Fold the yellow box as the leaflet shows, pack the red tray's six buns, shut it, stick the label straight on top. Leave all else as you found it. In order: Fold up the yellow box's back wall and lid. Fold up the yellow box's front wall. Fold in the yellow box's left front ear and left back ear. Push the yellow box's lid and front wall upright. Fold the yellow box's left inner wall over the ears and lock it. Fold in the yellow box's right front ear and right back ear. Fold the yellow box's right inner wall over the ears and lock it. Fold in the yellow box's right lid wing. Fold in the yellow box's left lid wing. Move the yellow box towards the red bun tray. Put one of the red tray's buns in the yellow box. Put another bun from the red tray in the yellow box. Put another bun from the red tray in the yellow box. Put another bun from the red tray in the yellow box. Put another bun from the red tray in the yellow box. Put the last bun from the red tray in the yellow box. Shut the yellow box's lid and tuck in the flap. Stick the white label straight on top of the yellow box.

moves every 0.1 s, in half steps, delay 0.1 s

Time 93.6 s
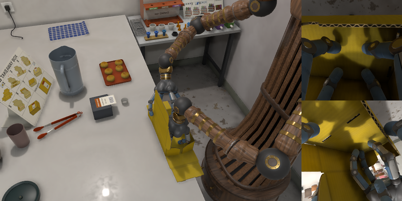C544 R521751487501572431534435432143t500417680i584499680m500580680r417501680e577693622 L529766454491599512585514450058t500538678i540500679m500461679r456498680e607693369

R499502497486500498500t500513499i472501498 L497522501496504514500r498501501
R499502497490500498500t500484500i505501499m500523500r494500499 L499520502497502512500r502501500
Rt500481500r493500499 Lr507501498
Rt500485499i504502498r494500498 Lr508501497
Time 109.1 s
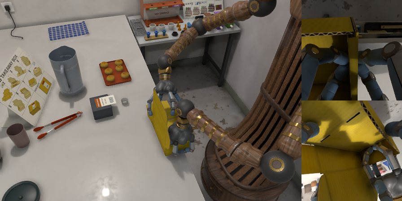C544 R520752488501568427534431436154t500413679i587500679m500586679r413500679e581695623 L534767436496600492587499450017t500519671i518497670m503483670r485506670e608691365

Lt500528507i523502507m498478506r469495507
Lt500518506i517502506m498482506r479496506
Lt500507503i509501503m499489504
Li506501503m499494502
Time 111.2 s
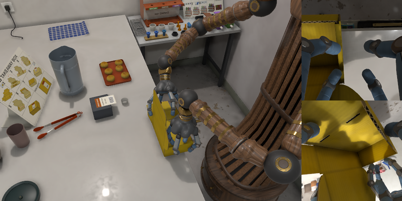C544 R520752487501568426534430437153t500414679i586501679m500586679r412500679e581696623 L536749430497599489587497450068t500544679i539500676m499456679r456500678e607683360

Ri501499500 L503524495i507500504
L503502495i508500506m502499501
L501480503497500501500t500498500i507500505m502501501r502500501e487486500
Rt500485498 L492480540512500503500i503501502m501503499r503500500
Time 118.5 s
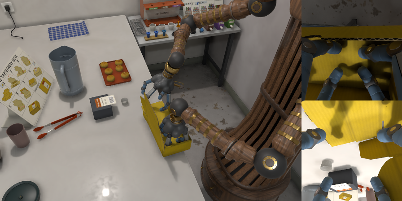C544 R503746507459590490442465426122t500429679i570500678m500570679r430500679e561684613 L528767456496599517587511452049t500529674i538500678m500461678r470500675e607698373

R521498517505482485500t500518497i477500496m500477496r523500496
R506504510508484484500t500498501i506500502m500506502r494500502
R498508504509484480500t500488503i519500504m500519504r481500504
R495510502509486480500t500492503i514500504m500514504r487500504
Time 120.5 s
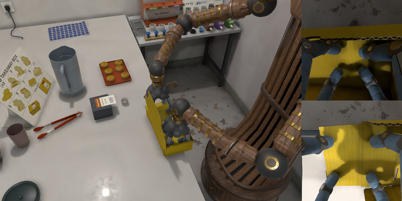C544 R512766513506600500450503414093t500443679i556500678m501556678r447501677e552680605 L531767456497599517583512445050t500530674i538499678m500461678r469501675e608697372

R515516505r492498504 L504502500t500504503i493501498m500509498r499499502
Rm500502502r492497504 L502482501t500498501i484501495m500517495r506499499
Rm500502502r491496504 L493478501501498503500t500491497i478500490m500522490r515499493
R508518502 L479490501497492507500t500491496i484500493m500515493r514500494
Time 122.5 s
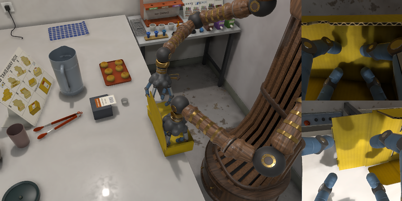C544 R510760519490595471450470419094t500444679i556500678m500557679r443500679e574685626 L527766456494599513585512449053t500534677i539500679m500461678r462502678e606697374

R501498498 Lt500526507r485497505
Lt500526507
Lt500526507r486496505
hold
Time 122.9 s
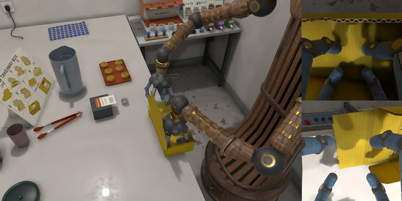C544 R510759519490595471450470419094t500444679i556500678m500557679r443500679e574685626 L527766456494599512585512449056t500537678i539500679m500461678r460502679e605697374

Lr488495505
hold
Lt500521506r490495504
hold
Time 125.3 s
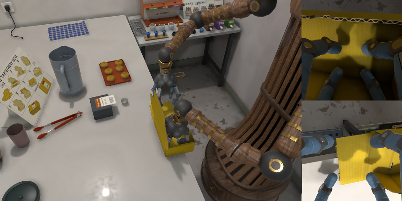C544 R524761524503596472445478420093t500443679i557500679m501556678r443500679e577686628 L528765455491597520585518451057t500538678i539500679m500461678r459498679e611698370

R545502495504530491500 L504528502t500515506r502503500
R534502461504526491500
R517502455503516495500 Lt500515506r503503500
R498502471501508498500 Lr502503500
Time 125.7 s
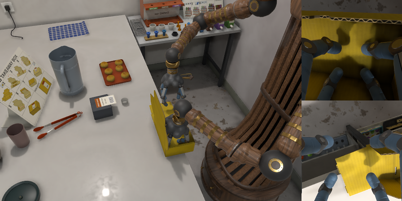C544 R533762521503596474429484432094t500443679i557500679m501556678r443500679e583689630 L528765455491597520585518450056t500537677i539500679m500461678r460499679e611698370

R475500484500504500500
R454498485498502504500 Lr501503500
R449498478498496508500
R455498468498488514500 Lr500502500
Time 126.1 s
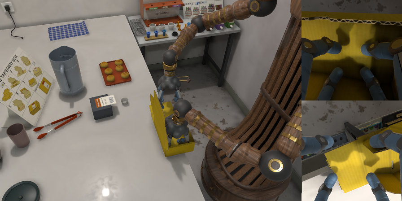C544 R526762517501596473427483434094t500443679i557499679m501556678r443500679e579691625 L528765455491598520585518450055t500536677i539500679m500461678r462500679e611698370

R466496460498478519500e467488480 Lr499502500
R478496458500472520500
R489498453501474516500i502502501
R501498445501480512500 Lr498500500
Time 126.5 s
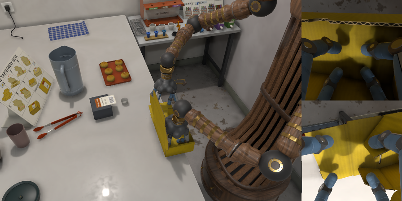C544 R519761508494596472442474423094t500443679i555499678m501557678r443500679e571689621 L528765455492598521585518450055t500536677i539500679m500461678r463501679e611698371

R509498438500488504500 Lt500517507r498500501
R516498433502496496500i504502501
R517498431501500494500i505503501 Lr498499501
R517500431501500494500e463506443
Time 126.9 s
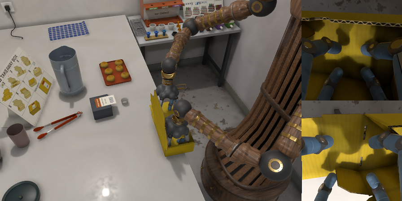C544 R520761495495596473449474418094t500443679i555500679m501557678r442497679e564689612 L528765455492598520585518450055t500536678i539500679m500461678r462501679e611698370

R514500447501500494500i504501501
R507500475i505499500r501504499 Lt500518506
R499498522498500504500r501504500 Lt500519506
R488494567497500507500i501498500 Lr498498501
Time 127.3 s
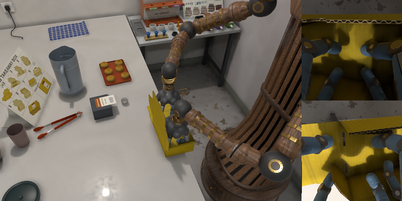C544 R523761487498596473448476418094t500443679i559503680m501557678r443499679e559690603 L528765455491597521585518450054t500535677i539500679m500461678r462501679e611698370

R486490591499500511500t500502500i496497499m499498500r503501500
R492486591502502514500t500507499i488498498m499491499r510498498e543478573 Lt500520507
R501484587508502517500t500514496i478498494m500480495r520498494
R506484580511502519500t500523493i467499489m500468490r532499489
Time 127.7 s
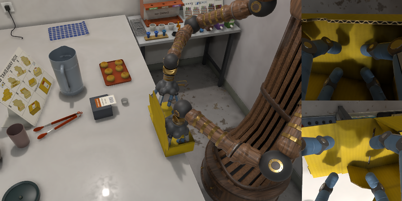C544 R520758506489596473450471418086t500447678i552501678m500552678r448501678e568688618 L528765455491597521585518450054t500535677i539500679m500461678r462500679e611698370

R515488576511504523500i475500492m500475492r525500492 Lt500521507
R525496574510504529500t500496503i506500504m500505504r494500504
R533500566509508533500t500488506i519500508m500519508r481500508 Lr497499501
R536504559505512531500t500490506i517500508m500517508r483500508
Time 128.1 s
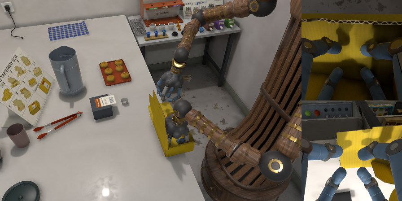C544 R523756523469593481454467418053t500460675i533500674m500533674r467500674e580685632 L528765455491597521585518450055t500535677i539500679m500461678r462500679e611698370

R539508549502516529500t500498502i507500503 Lt500522506
R543514540498520528500 Lr497499501
R534512523498516519500
R514504507 Lt500522507
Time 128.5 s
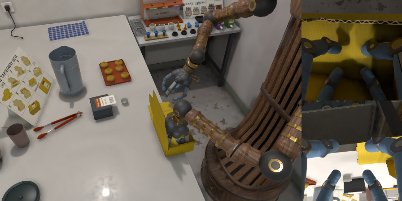C544 R531758534447584486452457424071t500454679i545500679m500545679r455500679e602690641 L528765455491597521585518450055t500536677i539500679m500461678r462500679e611698370

hold
hold
R496500498501498498500
R483498490499492488500t500498500i502500500m500502500r498500500
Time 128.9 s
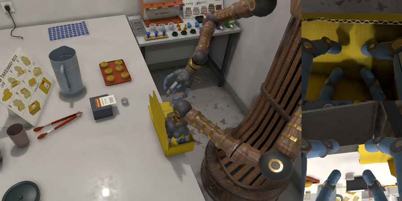C544 R531759534446583486451456424071t500455679i545500679m500545679r455500679e606692641 L528765455491597521585518450055t500536677i539500679m500461678r462500679e611698370

R466496482499484475500
R458494476499480469500t500496500i504500500m500504500r496500500 Lr497498501
R457494473497482468500t500499500i502500500m500502500r498500500 Lr497498502
R462498473495486469500t500495500i505500500m500505500r495500500 Lt500522508
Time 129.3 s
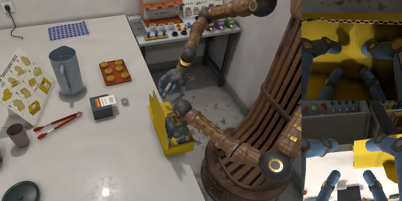C544 R524758530464591481453465419077t500452679i548500679m500548679r452500679e592684640 L528765455491597521585518450055t500536677i539500679m500461678r462500679e611698370

R468504474490490469500t500498500i502500500m500502500r498500500 Lr496498502
R473510474489492466500t500493500i507500500m500507500r493500500
R469512472489494466500t500499500i502500500m500502500r498500500 Lt500523507
R453514464487490472500t500495500i506500500m500506500r494500500e440494454
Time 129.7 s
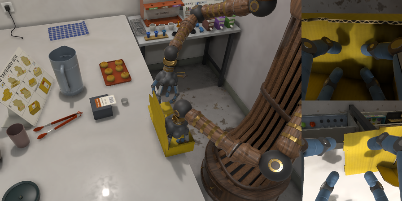C544 R518760524490596473451472417086t500447679i552500679m500552679r448500679e577678634 L528765455491597521585518450055t500536678i539500679m500461678r461499679e611698370

R442514459486486478500e441500448
R456510453488488488500e455510450 Lr497500501
R479504450491494496500e473514463
R502500463496498498500
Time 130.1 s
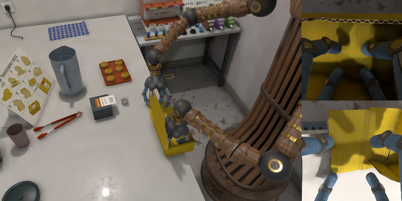C544 R508763514507593465454471416094t500444679i557500679m500557680r443500679e565678623 L528765455491597521585518450056t500536678i539500679m500461678r461499679e611698370

R519500474503500499500
R533500478508502502500
R540498472511504505500
R538494462510508507500 Lr497500500
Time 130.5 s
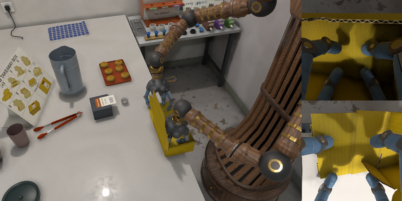C544 R513762509507594468454474415094t500443679i557500679m500556679r443500679e562679619 L528765455491597521585518450056t500537678i539500679m500461678r461499679e611698370

R530492455509510509500m501501500
R524494449506508507500e477502469
R519496447503504504500e476502467
R515498445501502503500m502503500 Lr499501500
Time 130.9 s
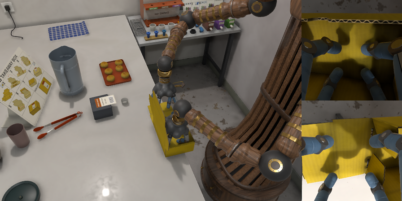C544 R519761500500596473450476417092t500443679i556499679m499555679r443500679e559679615 L528765455491597521585518450056t500537678i539500679m500461678r459499679e611698370

R512500446
R511500450
R509500458i502500500m500503500 Lt500522506r500501500
R506500474
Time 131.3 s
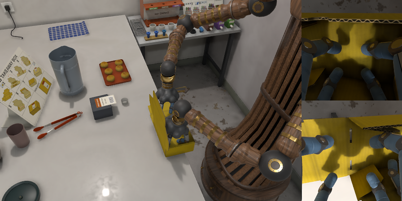C544 R521761489499596473449476417094t500443679i556500679m501557679r443500679e555681607 L528765455491597521585518450056t500537678i539500679m500461678r459500679e611698371

R501500498i502500500m500502500 Lr501501500
R493496539500500504500m499501500e513490533 Lt500521507r501501501
R487494574498500508500t500501500i500499500m499498500r501500500e531484561 Lt500506503i497500499m500503499r503500499
R488490585500502509500i499499500e540482570 Lt500499500i492500497m500507497r508500497
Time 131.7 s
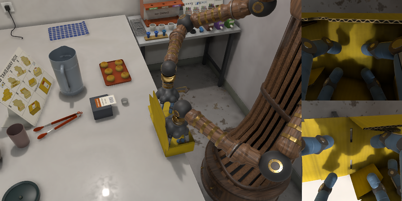C544 R521760492496596473450475417095t500443679i557501679m501558679r443500679e555681607 L528765455491597521585518450056t500537677i539500679m500461678r460500679e611698370

R492486582504502511500t500503500i497499500m499497500r504500500e537480562 Lt500496500i490500497m500509497r509500497
R496484578507502512500t500503499i497500499m500497499r504500499e532476555 Lt500499501
R502484570511500514500t500508498i489500497m500489497r511500497e524472547
R510488553512492517500t500514496i480500495m500480495r520500494 Lt500507504i501500500m500500501r500503501
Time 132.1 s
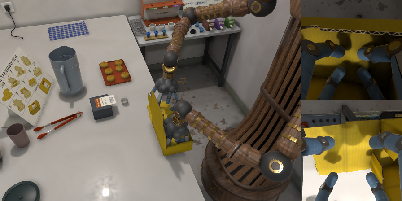C544 R518757511487596476451473417089t500446679i554500679m500555679r446500679e564677622 L528767456490597521585519450038t500527673i530500676m500469676r469497675e612699370

R515494538514484518500t500502501i497500501m500497501r502500501 Lt500508504i504500501m500497501r497503502
R518498533514478518500t500501501i499500501m500499501r501500501 Lt500509505i505500502m500496502r496503503
R517498530513476519500t500495502i506500503m500506503r493500503 Lt500510505i505500502m500496502r495502503
R516498532513478519500t500499501i503500501m500503501 Lm500496501r494502503
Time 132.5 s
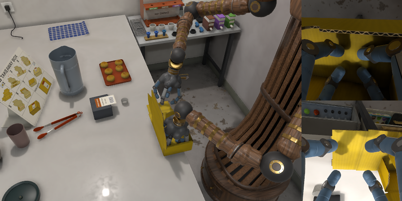C544 R521756520476595482467475409075t500452678i546500678m500546678r454500678e567671630 L528767456490597522585520450040t500527673i533500677m500467677r470498675e612699370

R518498528512480517500r497500501 Lt500510505i503500501m500497501
R512500517506488510500 Lr493502503
R505500504 Li502500500
Lt500511505m500499500
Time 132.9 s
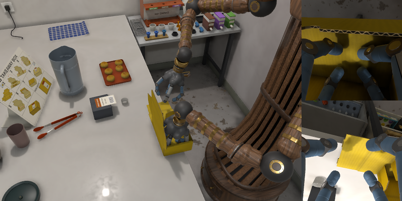C544 R523756525469594485480478405078t500451679i548500679m500549679r452500679e570667634 L528767456490597522584520450044t500527673i536500678m500464678r470498675e612699370

hold
R502500501t500502500i498500500m500498500r502500500 Lm500499500
R507504512497512507500t500503499i497500499m500497499r504500499 L503518499i501500501
R515508525490524513500t500508497i489500497m500489497r511500497 L503522499t500510506m500499501r492502504
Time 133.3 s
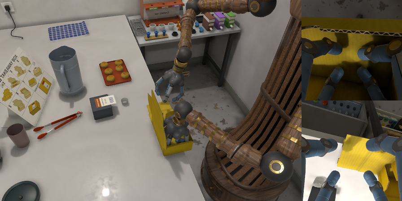C544 R523756526468593485479477405076t500452679i548500679m500548679r452500679e570667634 L528767456490597522584520450045t500528673i537500678m500463678r470498675e612699370

R519510529486530516500t500504500i497500500m500496500r504500500 L503524499t500511506i501500501m500499501
R518510528487530518500t500503499i496500499m500496499r504500499 L503526499
R514514527487528518500t500506499i492500498m500492498r508500498 Lt500514508r490503505
R512518526485528517500t500497501i503500501m500503501r497500501 Lt500517509r488503506
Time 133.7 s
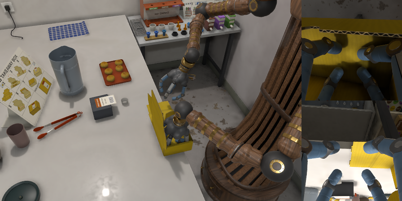C544 R526758532453587484463464414065t500458678i542500677m500542677r458500678e587678641 L528767456490597522585520450045t500527673i538500679m500462679r470498675e612699370

R514528522481528517500i505500502 Lt500520509r486504506
R514538518479528517500 Lt500522510r485504507
R510548511479526512500e586550492 Lt500525510r483505507
R502554505480524510500e546530491 Lt500527511r481505507
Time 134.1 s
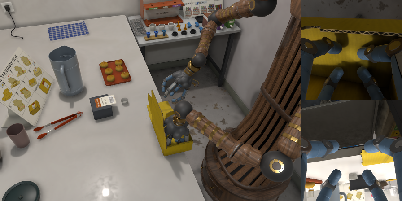C544 R528765537440578483451447431070t500455679i545500679m500544678r456500679e610691643 L528767456490597521584520450046t500528674i538500679m500462679r469498676e612699370

R469542494486518507500e500522482 Lt500528510r480504507
R441514485493508501500e469518477 Lt500530510r479504507
R454470485496504498500e465500490 Lt500532510r479504507
R484434488496502498500r497503502 Lt500533510r478503507
